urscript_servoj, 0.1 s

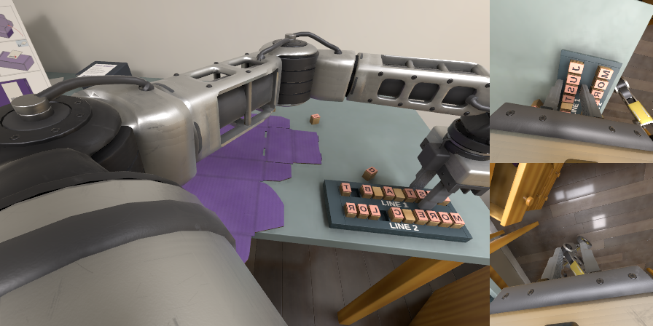R joints 94 97 -80 133 -81 101 -101, 271 -370 113, 0 0 -100, -68 -74 0, 34. L joints 84 20 -84 76 -96 92 12, 514 76 34, 0 0 -100, -69 -72 0, 34. Torso joints 311. Base. Head 54 46. Camera 87 65 385, 41 57 -72, 81 -58 0
servoj([1.6358, 1.7011, -1.3958, 2.3164, -1.4131, 1.7542, -1.7678]) # right
rq_move(177) # right
servoj([1.4620, 0.3407, -1.4719, 1.3178, -1.6812, 1.6041, 0.2058]) # left
rq_move(177) # left
set_torso([0.311])
set_base([0.000, 0.000, 0.0000])
set_head([0.9469, 0.7989])

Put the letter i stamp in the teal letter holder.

servoj([1.4779, 0.3438, -1.4637, 1.3209, -1.6698, 1.6211, 0.2011]) # left
set_base([0.000, 0.000, -0.0002])
